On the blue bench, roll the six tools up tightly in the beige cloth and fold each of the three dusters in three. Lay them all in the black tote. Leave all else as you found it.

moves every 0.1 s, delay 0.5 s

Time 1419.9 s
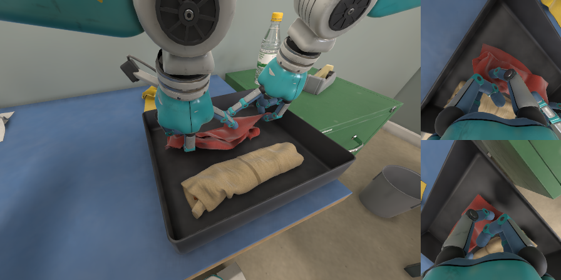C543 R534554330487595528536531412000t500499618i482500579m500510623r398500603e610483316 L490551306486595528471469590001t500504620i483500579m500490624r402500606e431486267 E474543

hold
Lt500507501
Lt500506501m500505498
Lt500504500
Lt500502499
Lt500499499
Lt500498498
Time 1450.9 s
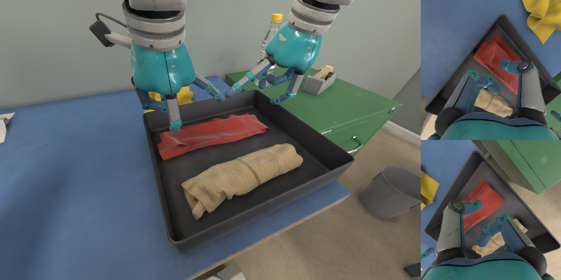C543 R532546327488596524536527411035t500472623i482500579m500520623r398500603e609480313 L481545307488596524464474589044t500528623i491500597m500470623r402500606e422485264 E474543

R501498500i503500507 Li506500506
Ri503500507m500505500 Li507500505
Ri503500507m500506501 Li507500505
R500499499i504500507m500507501 Li507500505
Ri504500507 Li507500505
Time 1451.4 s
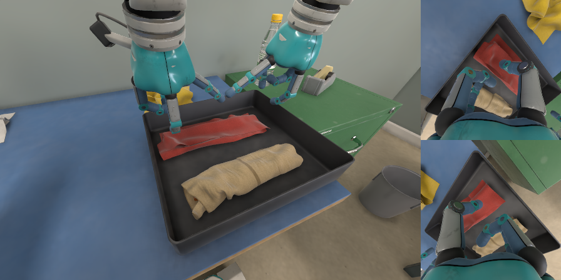C543 R532546327488596524536527411035t500472623i483500580m500520623r398500603e609480313 L481545307488596524464474589044t500528623i499500606m500470623r402500606e422485264 E474543

Ri504500507m500503500 Li508500505
Ri504500507 Li508500504
Ri505500507 Li508500504
Ri505500506 Li508500504
Ri505500506 Li508500503
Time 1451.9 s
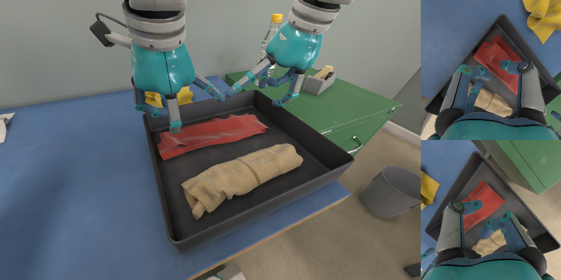C543 R533546327488596524536527411043t500472623i487500591m500529623r398500603e609479313 L481545307488596524464474589044t500528623i509500614m500470623r402500606e422485264 E474543

Ri506500506 Li509500503
Ri506500506 Li509500503
Ri506500506 Li509500503
R499497501501498499500i506500506 L498497501500503501500i509500502
R498496503502495499500i507500505 L495496503501506502500i509500502
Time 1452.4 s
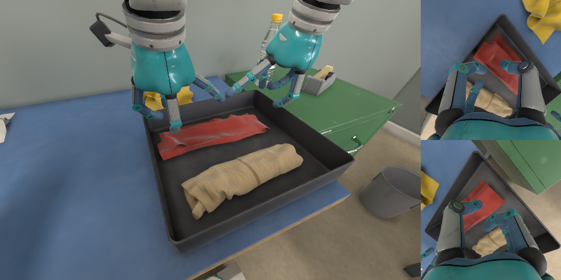C543 R533546327488596524536527411044t500472623i494500600m500530623r398500603e609479313 L481545307488596524464474589044t500528623i520500620m500470623r402500606e422485264 E474543

R497494504503492498500i507500505 L493494505501509504500i509500501
R497493506504491498500i507500505 L492492506501512505500i509500501
R496493506504490498500i507500505 L491491506500514505500i510500501
R496493506504490498500i508500504 L490491506500514506500i510500500
R496493506504490498500i508500504 L490491507501513506500i510500500
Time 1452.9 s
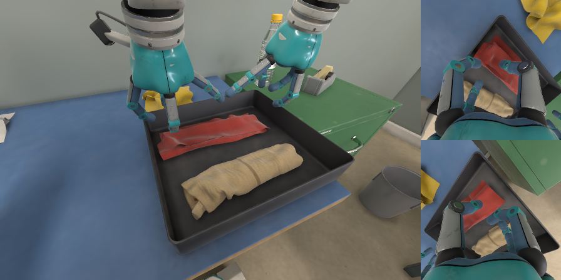C543 R532545328488596525541528413044t500472623i503500610m500530623r398500603e609479313 L479544309488596525470472591044t500528623i534500624m500470623r402500606e422484264 E474543

R496493506503489498500i508500504 L491492506501513505500i510500500
R496493506503489498500i508500504 L490492506501513505500i510500499
R495493506504490498500i508500503 L490491507501513506500i510500499
R496493506504491498500i509500503 L491492506501512505500i510500499
R497494505503492499500i509500503 L492493505500511504500i510500498
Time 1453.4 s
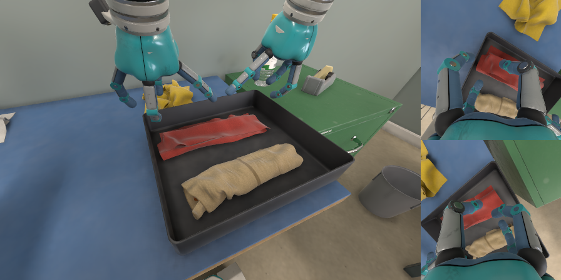C543 R530542332487595530556532424044t500472623i513500616m500530623r398500603e607477314 L474540312485595529494470595044t500528623i547500624m500470623r402500606e419479264 E474543

R498495504502494499500i509500502 L494494504500508504500i510500498
R499496502502495499500i509500502 L496495502500506503500i510500497
R499497501i509500502 Li510500497
Ri509500501 Li509500497
R500499499i509500501 Li509500496
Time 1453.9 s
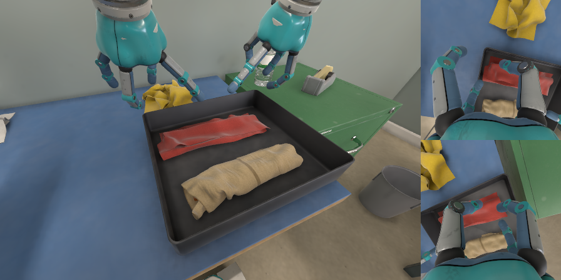C543 R527539336485593533570533437044t500472623i525500621m500530623r398500603e606476315 L469537316484593534520470593044t500528623i561500624m500470623r402500606e416474263 E474543

Ri509500501 Li509500496
Ri510500500 Li509500496
Ri510500500 Li509500495
Ri510500500 Li508500496r507500506
Ri510500499 Li506500496r508500507
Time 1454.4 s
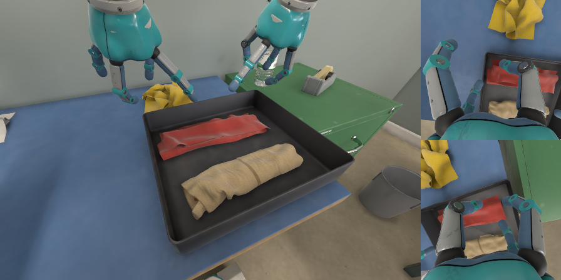C543 R527538337484593534573534441044t500472623i539500623m500530623r398500603e606475315 L468536317483592535526470592044t500528623i576500619m500470623r402500606e415473263 E474543

Ri510500499 Li504500498r508500507
Ri510500499 Li504500498r508500506
Ri510500498 Lr509500506
Ri510500498 Li503500498r509500506
Ri510500497 Li503500498r509500505
